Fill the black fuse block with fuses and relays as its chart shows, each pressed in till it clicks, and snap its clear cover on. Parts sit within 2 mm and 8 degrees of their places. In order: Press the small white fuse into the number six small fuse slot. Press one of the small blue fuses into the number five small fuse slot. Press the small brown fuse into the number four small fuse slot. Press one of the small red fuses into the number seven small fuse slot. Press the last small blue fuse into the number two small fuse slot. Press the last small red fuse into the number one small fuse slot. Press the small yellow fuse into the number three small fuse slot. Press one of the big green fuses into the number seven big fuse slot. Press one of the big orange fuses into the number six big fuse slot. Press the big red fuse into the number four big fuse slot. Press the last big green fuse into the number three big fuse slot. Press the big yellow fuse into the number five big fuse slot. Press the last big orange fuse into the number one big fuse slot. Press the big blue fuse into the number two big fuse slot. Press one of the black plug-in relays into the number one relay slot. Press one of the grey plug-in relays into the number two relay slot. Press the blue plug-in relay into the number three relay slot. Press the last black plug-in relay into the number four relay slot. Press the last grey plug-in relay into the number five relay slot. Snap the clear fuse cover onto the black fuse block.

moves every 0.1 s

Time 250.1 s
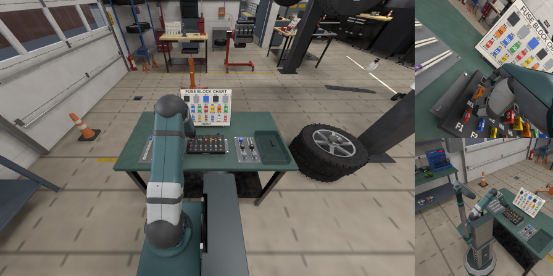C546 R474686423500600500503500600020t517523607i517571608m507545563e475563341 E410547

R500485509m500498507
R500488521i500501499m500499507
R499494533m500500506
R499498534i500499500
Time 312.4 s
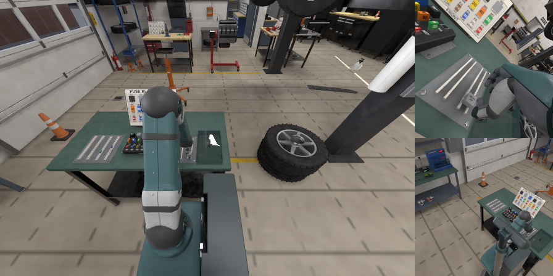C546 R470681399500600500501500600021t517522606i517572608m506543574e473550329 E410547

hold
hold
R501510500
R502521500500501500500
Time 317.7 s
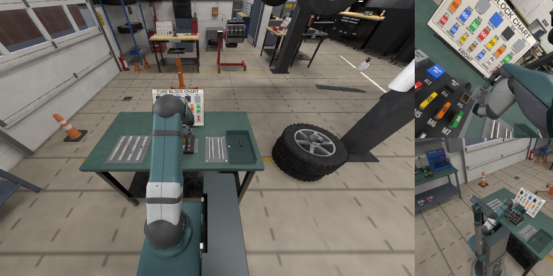C546 R471674436500600500502500600013t518527607i517565608m507544563e473563341 E410547

hold
hold
hold
R496509500500499500500
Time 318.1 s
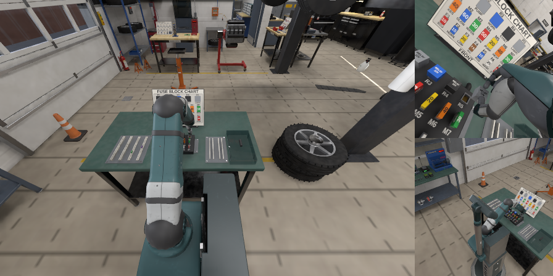C546 R471674437500600500502500600013t516527607i517565608m507544563e473563342 E410547

R492518500
R494521501500499500500
R498517501
R499512500
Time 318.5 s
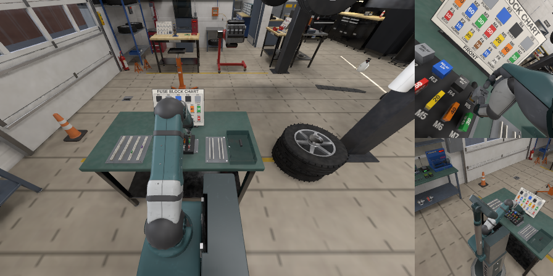C546 R469682437500600500500500600013t516527607i517565608m507544563e473567345 E410547

R499507499
R500503499
hold
R500501500
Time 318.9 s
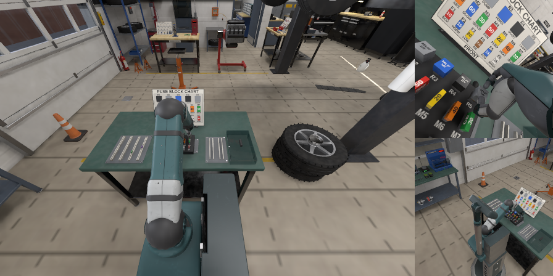C546 R469683437500600500500500600013t516527607i517565608m507544563e473568346 E410547

hold
Rt501507496i502490495
R500502500t502517492i504482490m500500502
Rt503526485i506474482
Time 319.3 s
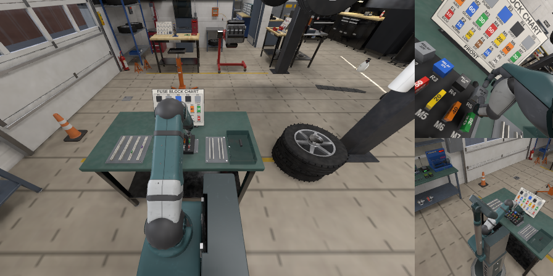C546 R469683437500600500500500600013t517527607i523564608m506544564e472568346 E410547

R500503499t503529483i503472481m500500501
R500505499t503530482m500500499
R501506499t504530481i504472480
R501509499
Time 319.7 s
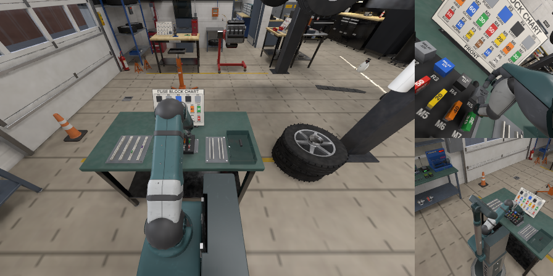C546 R469684437500600500500500600013t517527608i519565608m507544564e473569346 E410547

R501511500m500501499
R500512500
R500514500
R501516500
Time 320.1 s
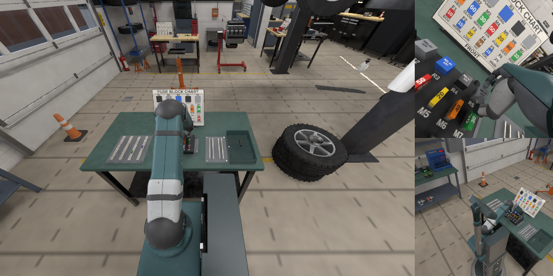C546 R468685437500600501500499600013t517527608i519565607m506545563e472569348 E410547

R501516500
hold
hold
Rt503525486i505472483m499495501
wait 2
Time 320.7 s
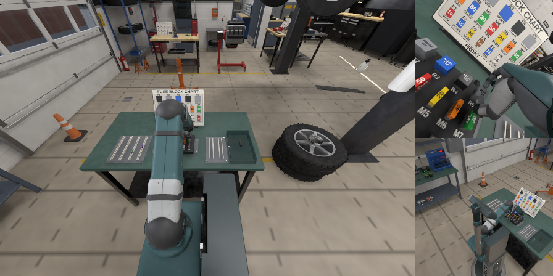C546 R469685437500600501500499600012t517527608i519565606m506542564e472570348 E410547

hold
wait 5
R501516500
R500517500
R500518499
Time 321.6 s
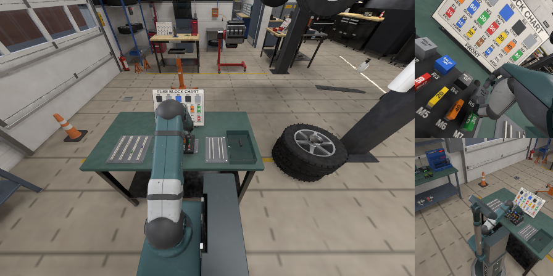C546 R469686437500600501500499600012t517526607i518565607m506540564e472570348 E410547

R500518499
hold
hold
hold
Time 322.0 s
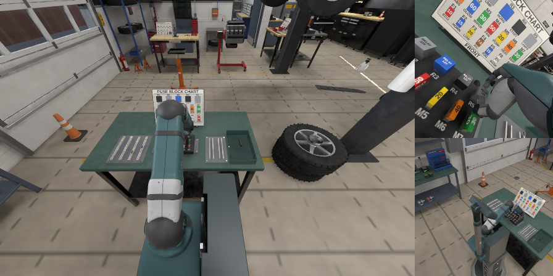C546 R469686438500600501500499600012t517526606i518565607m506540564e472571348 E410547

hold
R500509498t502520492i504477488
R500502498t501507498i501491497
R500501498t500499500i500501500
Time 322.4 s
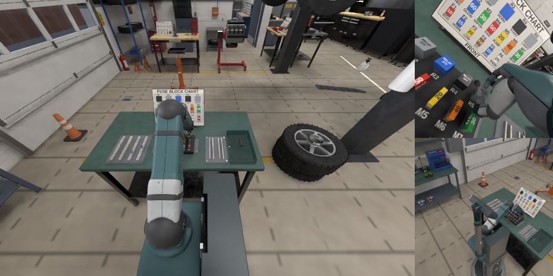C546 R469686436500600500500500600011t517527607i518565608m506540564e473570346 E410547

R500498499t500496499i500503499
R500488499t500494501i500504500
R500476500t500497500
R500472499i499504500m500501505
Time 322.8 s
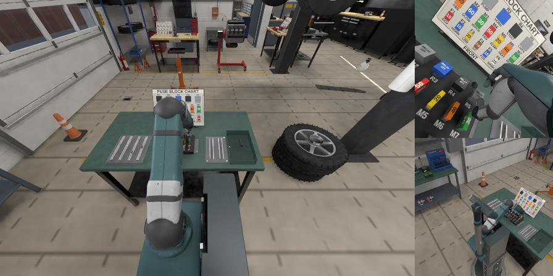C546 R469679436500600500500500600018t517522606i518569608m506540564e473567344 E410547

R500474500m501501506
R500485500m501501506
R500495501m500502505
Rm500502504
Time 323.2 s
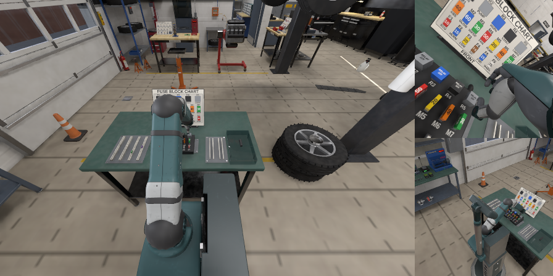C546 R469674436500600500500500600019t517523606i517572607m506542572e473563341 E410547

R500500500
Rm500501502
Rt500497505i499503506
Rt501489514i498514515
Rt502477517i498526516
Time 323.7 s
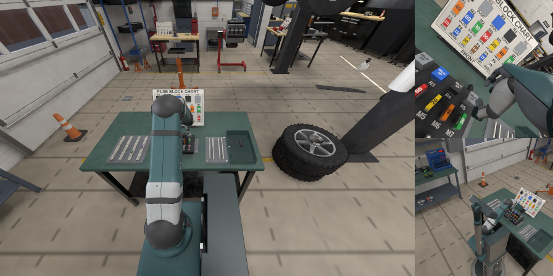C546 R469674436500600500500500600027t517519612i516577616m506544574e473563341 E410547

Rt499470511i500528508
Rt498477503i501517501
Rt497488499i501507499
hold
